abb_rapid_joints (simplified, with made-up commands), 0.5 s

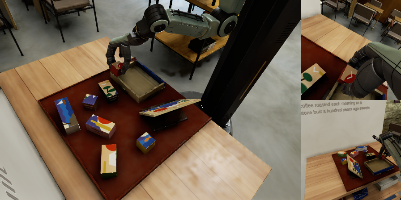R joints -14 0 107 -26 -83 73, 572 48 68, 19 22 -96, 55 -83 -8, 39, tips 20 24 149, 30 82 150, 8 82 149, -14 51 68. Torso joints 670. Base. Camera 667 674 591, -26 -61 -75, -96 28 10
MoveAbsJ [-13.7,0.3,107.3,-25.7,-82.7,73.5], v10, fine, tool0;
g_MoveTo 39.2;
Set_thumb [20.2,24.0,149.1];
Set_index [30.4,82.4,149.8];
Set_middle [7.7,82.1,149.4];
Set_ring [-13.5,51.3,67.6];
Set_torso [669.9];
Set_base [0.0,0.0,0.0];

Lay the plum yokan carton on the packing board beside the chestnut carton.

MoveAbsJ [-12.8,6.3,106.3,-23.1,-87.4,69.5], v100, fine, tool0;
g_MoveTo 24.2;
Set_thumb [18.9,35.1,147.0];
Set_index [29.9,76.9,148.6];
Set_middle [8.3,78.3,148.8];
Set_ring [-13.5,50.5,68.1];
Set_base [-0.1,0.0,0.0];
